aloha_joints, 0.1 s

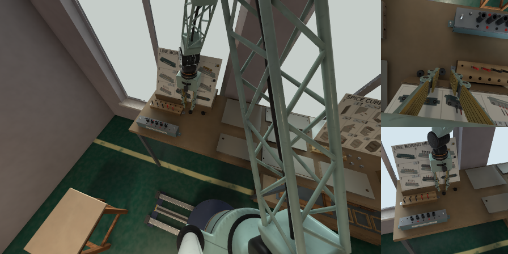R joints -36 45 106 2 29 -145, 633 449 90, -2 1 -100, 1 100 1, 38. Torso joints 225. Base. Camera 46 232 782, 52 18 -84, 33 -94 0
[-0.634, 0.788, 1.857, 0.029, 0.507, -2.523, 0.21, 0.225, 0.000, 0.000, 0.000]

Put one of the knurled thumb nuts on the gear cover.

[-0.626, 0.827, 1.863, 0.003, 0.451, -2.579, 0.21, 0.225, 0.000, 0.000, 0.000]
